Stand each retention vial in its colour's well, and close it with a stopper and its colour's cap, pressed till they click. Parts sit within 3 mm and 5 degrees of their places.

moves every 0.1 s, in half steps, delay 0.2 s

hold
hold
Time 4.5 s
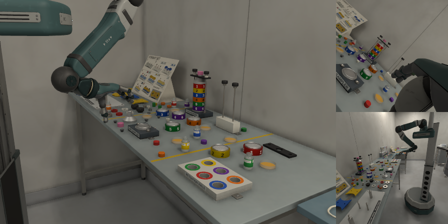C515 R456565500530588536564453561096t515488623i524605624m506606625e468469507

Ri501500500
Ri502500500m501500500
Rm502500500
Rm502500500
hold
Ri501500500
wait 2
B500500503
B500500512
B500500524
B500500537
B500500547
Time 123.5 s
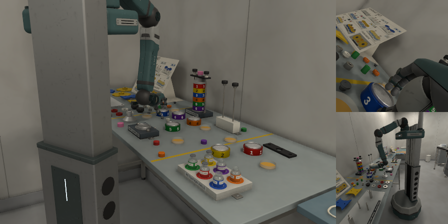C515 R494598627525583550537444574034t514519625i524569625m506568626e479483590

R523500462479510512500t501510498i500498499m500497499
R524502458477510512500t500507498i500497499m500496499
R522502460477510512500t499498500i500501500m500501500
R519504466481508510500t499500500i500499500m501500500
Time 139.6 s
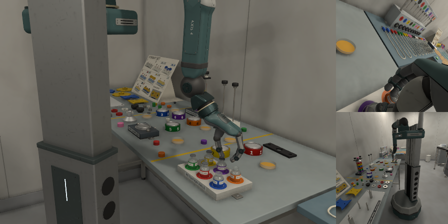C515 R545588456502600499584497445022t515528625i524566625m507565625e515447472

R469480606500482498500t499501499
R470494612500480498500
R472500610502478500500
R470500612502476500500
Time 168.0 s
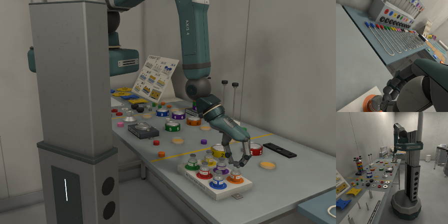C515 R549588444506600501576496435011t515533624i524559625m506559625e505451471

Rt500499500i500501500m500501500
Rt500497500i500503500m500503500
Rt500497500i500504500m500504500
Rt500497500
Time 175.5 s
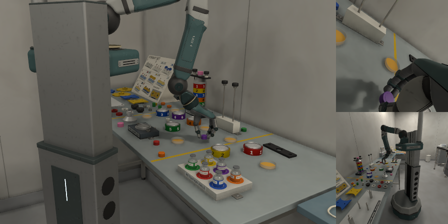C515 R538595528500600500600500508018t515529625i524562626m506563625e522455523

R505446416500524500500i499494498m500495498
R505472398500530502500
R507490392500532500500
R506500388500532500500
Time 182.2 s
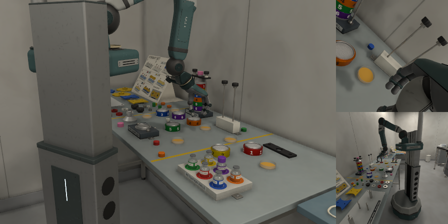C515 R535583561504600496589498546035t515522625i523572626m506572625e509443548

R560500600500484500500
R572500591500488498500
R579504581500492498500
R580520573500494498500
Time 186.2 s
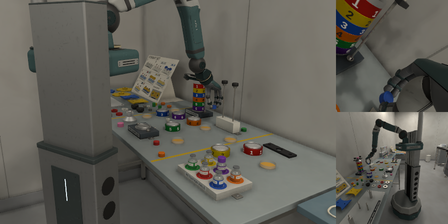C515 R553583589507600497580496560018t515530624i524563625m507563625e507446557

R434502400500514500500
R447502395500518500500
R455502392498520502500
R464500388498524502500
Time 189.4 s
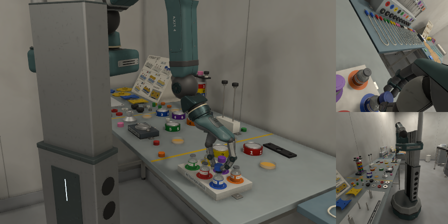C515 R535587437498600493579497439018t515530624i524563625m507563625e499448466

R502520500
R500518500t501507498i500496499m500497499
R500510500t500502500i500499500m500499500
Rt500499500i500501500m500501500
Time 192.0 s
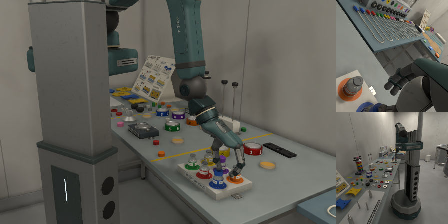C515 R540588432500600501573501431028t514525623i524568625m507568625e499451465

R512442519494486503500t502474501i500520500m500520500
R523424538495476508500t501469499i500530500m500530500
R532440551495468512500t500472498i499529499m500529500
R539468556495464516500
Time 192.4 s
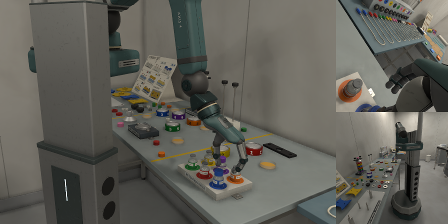C515 R541583434497600500576502435047t516515625i524577626m507577625e498445468

R541488556495464516500
R539494558495464514500
R537496559495464514500
R539500560495464514500
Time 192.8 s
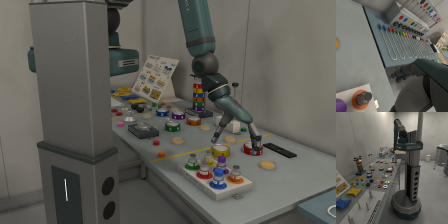C515 R548574445487599493590509457096t516488623i523606624m507606625e500438478

R539502560495464514500
R539502560495464514500t499500500
R537500559495464514500
R537500559495464514500
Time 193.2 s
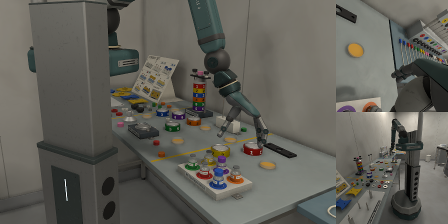C515 R554574455481597486596516478096t516488623i523606624m507606625e504438484

R537500561495464512500
R537500561495464512500
R537502561495464512500
R537502559495462512500
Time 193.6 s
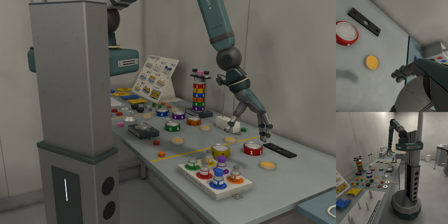C515 R563574468477594476597525506096t515487623i523606624m507606625e509439492

R537500559495462512500
R535500561495464510500
R535500561495464510500
R535502561495462510500
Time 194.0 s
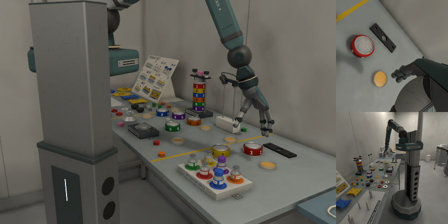C515 R569574478476591467590533527096t515487623i523606624m507606625e512441498

R533502561495462510500
R533502563495462510500
R533500563495462510500
R531500563495462510500
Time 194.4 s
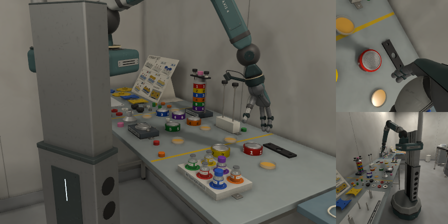C515 R577574491481588456576542550096t515487623i523606624m507606625e516445507

R531500563495464510500
R530500565495464510500
R528500565495462510500
R526500565495462510500
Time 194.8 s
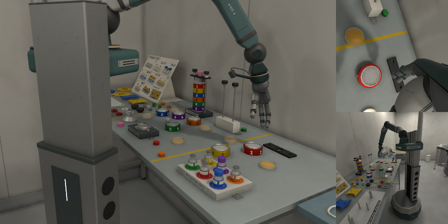C515 R584574504487585448557549566096t515487623i523606624m507606625e519449514

R525502564495462508500
R524502566495462508500
R522500566495462510500
R520500566495462510500
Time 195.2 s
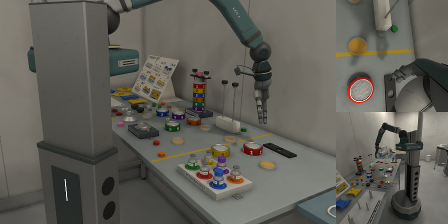C515 R589574515495582443536554576096t515487623i523606624m507606625e521453520

R518500568495464508500
R514502569497464508500
R508500569497462510500
R502500568497462510500
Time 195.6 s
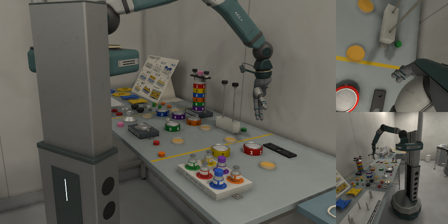C515 R594574531507580441508558581096t515487623i523606624m507606625e523460530

R498500568497462508500
R494502568497462508500
R490504567497462508500
R488510567497462510500
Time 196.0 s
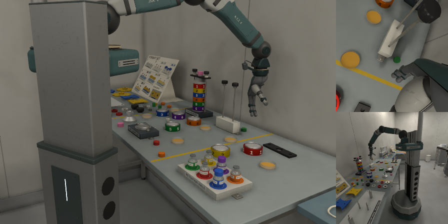C515 R595574545518580443482560578096t515487623i523606624m507606625e523465537

R488522567497462510500
R488538563497464508500
R492552545499474506500
R496556524500486504500
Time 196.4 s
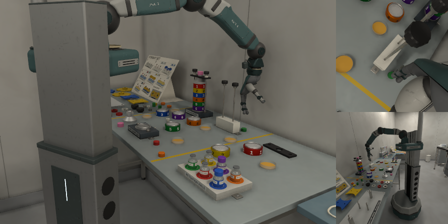C515 R593577559528580447458560569096t515487623i523606624m507606625e523472545

R499538508
R500514502500498500500
R500500500
hold
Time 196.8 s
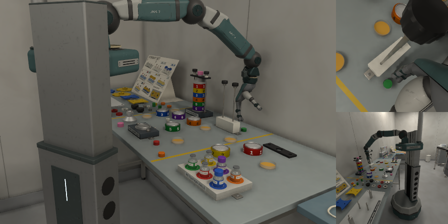C515 R592586564531581449450559564096t515487623i523606624m507606625e523480547

R500502500
R502514500
R502528502
R502536502
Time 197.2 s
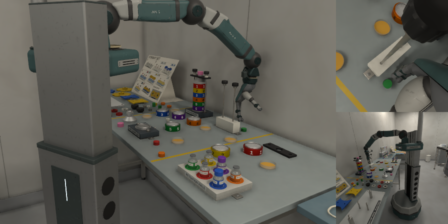C515 R592586564531581450450559564096t515487623i523606624m507606625e523480547

R500536500
R500528500
R500520498
R505512488500502500500
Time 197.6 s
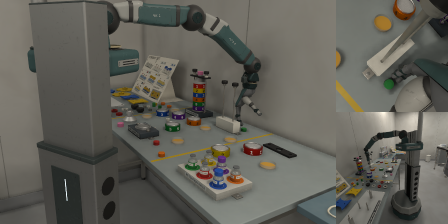C515 R593593564531581450450559564096t515487623i523606624m507606625e523487548

R512504477500504500500
R515500471500506500500
R513500469500506500500
R511500469500506500500
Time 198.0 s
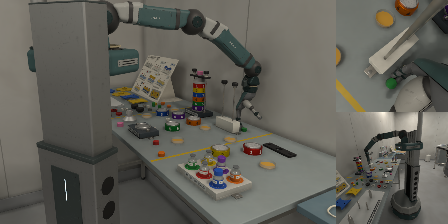C515 R594596562530581449451559564096t515487623i523606624m507606625e524490546

R511500469500506500500
R511500469500506500500
R510498473500506500500
R505488488
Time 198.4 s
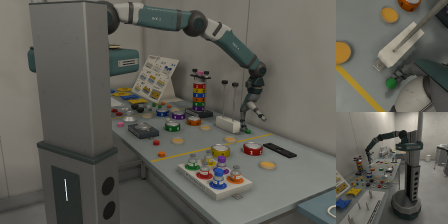C515 R596596555528581448454559566096t515487623i523606624m507606625e525491543

R499476506500500498500
R497466510
R498466504
R498478500
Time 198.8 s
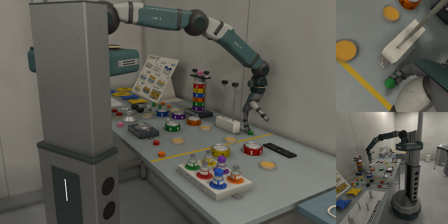C515 R597593553528581447456559567096t515487623i523606624m507606625e525487542

hold
R500498500
hold
R500500500500502500500t500506501i500492501m500494500
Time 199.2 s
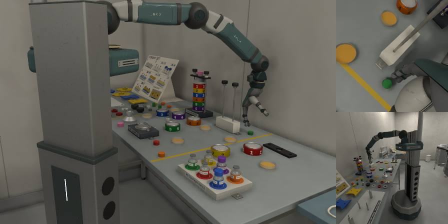C515 R597589553528581447456559567096t515487623i523606624m507606625e525484542

R498502498500514496500t500512501i500484501m500488500
R496506496503526490500t500513501m500488500
R495506492503534486500t500513500i501488500m500488500
R495506492503534486500t500512500i500488500m500488500
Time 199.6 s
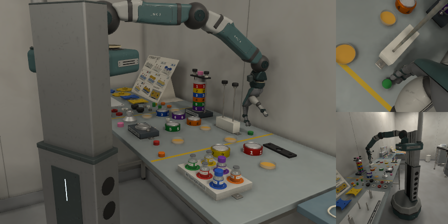C515 R597589553526580447459559569090t515494624i523597625m507600625e525484542

R497504492505534488500t500513500i500488500m500488500
R495504492505534488500t500513500i500488500m500488500
R495502492507536489500t500511500i500495500m500488500
R495500492507536489500t500508500i500495500m500495500
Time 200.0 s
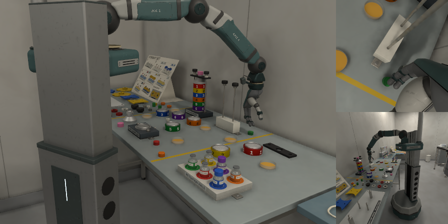C515 R596590551520580443482560578058t515510624i524581625m507584625e525478540

R495500492507534489500t500502500m500495500
R495500492509534489500t500499500i500499500m500499500
R495500492509534489500t500502500i500498500m500497500
R493500493509534489500t500502500i500499500m500499500
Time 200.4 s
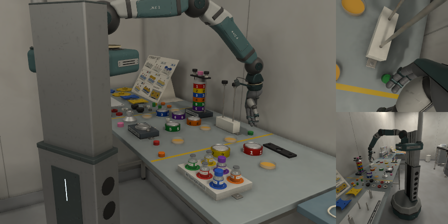C515 R594591549512581443507557582038t515520624i524573625m507574625e525473539

R493502493511534489500t500504500i500498500m500498500
R492502495511534489500t500501500i501500500m499500500
R492504499511534489500i500501500m500501500
R492504501513534489500i500501500m500501500
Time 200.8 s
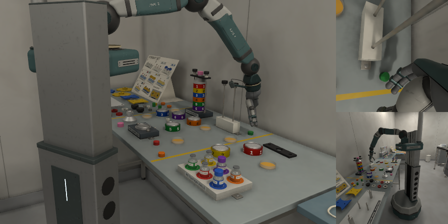C515 R592591548504585447535548580034t515522624i524571625m507572625e524468537

R492504505513532489500
R495504508515532489500
R497504508515532489500
R499504508517532489500
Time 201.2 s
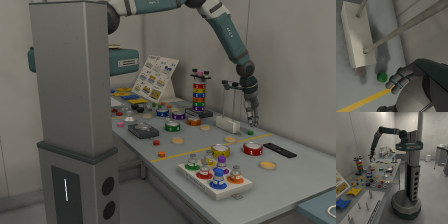C515 R591592549499589455557538573035t515522624i524572625m506572625e523465536

R501502508517532489500
R499502510519532490500
R499502508519532490500
R501502508519530490500
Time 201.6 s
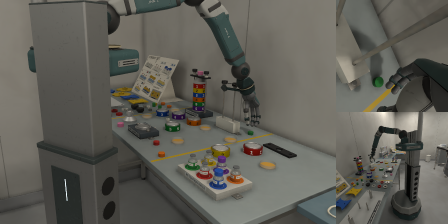C515 R591593551497594466575524561035t515522624i524572625m506572625e523464536

R501502508519530492500
R501502508521530490500
R499502508521530490500
R499500508523528490500
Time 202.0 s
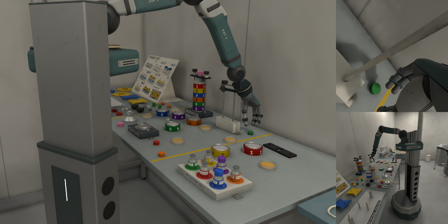C515 R591593553497598480588511546035t515522624i524572625m506572625e523463536

R499502508523528492500
R501502506523526492500
R500502504514516495500
hold
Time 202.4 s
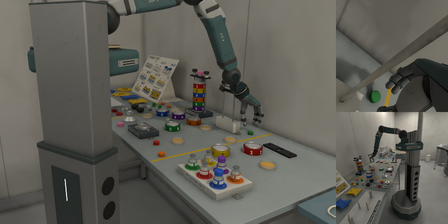C515 R591594555502600496596499528035t515522624i524572625m506572625e523464536

hold
R500500500500500500500
R502504500i500499500m500499500
R508524505t500505499i500498499m500498499
R511546507t500503500i500497500m500497500
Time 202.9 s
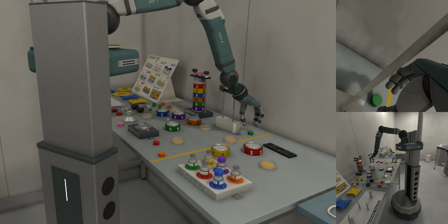C515 R591594556503600501597497523035t515522624i524572625m506572625e523464536

R511552507t500503500i500499500m500499500
R506542503t500506499i500497500m500497499
R502522500t500501500i500499500m500499500
R500508500t500504500i500498500m500497500
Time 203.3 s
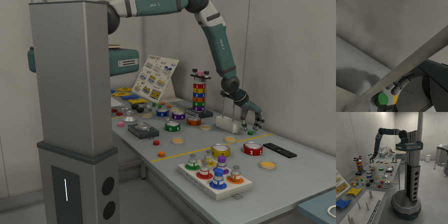C515 R593601557503600501597497523030t515525624i524570625m506570625e525471537

Rt500497501i500500501m500500501
Rt500503500i500496500m500496500
Rt500504500i500495500m500495500
Ri500494500
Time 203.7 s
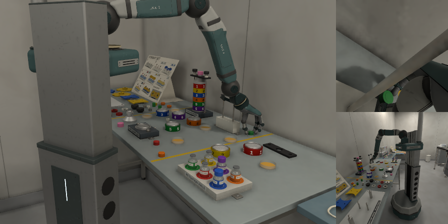C515 R593604557503600501597497523026t515528624i524568626m506568625e525474537

Rt500499500i500499500m500495500
Rt500503499i500499499m500499499
Rt501508498i499497499m500498499
Rt501512497i499496499
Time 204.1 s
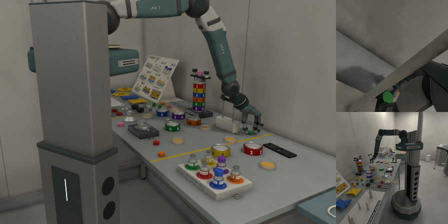C515 R593604557503600501597497523020t515528624i524564625m506563625e525474537

Rm500497499
Ri499494498m500495498
hold
hold
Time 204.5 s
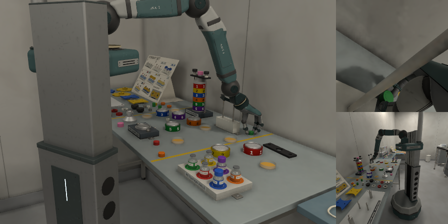C515 R593604557503600501597497523018t515531624i524565625m506564625e525474537

R498468500
R496436498
R489410485500502500500
R473408466500504500500
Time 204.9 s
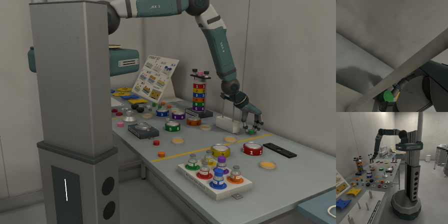C515 R593598557503600501597496523018t515531624i524564625m506564625e524468537

R455426442500508500500
R439454420500512500500
R430480410500516502500
R426494405500518502500
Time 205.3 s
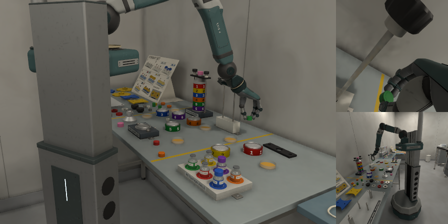C515 R585583546504600501598496517018t515531624i524564625m506564625e519452531

R426500405500518502500
R426500403500520500500
R426502403500520500500
R426502403500522500500
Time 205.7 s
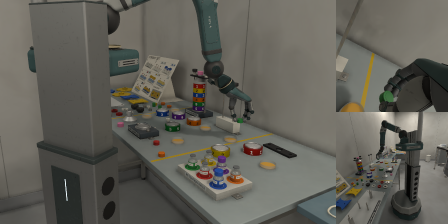C515 R571582530504600501600496506018t515531624i524564625m506564625e518446524

R426502403500524502500
R426500403500524502500
R426500401498526502500
R426500401498528500500
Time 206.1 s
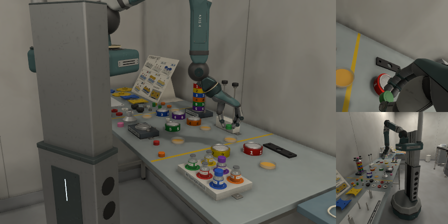C515 R556583511504600500599496490018t515531624i524564625m506564625e516444512

R426500401500530500500
R424500403500532500500
R424500403500532502500
R424502401500534502500
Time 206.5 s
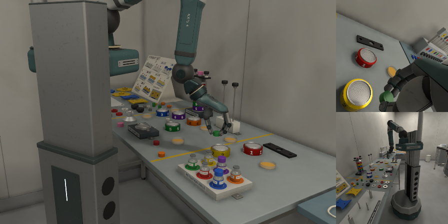C515 R539582489504600499594496467018t515531624i524564625m506564625e512443494

R426506403498534500500
R430512410498532500500
R446518431500524502500
R464522453500516502500
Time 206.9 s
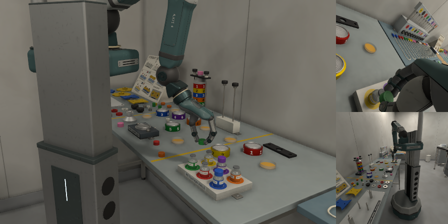C515 R526583473504600499585496448018t515531624i524564625m506564625e507444482

R482516476498508500500
hold
R498500498500500500500
hold
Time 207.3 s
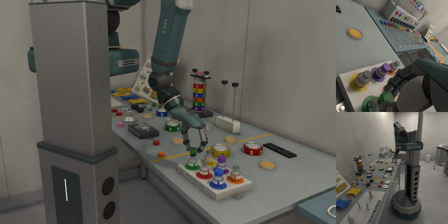C515 R520587465503600498580496440018t515531624i524564625m506564625e504448472

hold
R500508500
R498516500
R498520500
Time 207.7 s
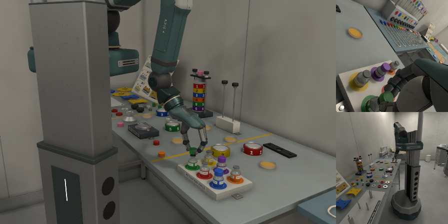C515 R520587465503600498580496440018t515531624i524564625m506564625e504448472

R500518500t500507498i500496499m500496498
R500512500t500502500i500499500m500499500
Rt500499500i500501500m500501500
Rt500497500i500503500m500504500
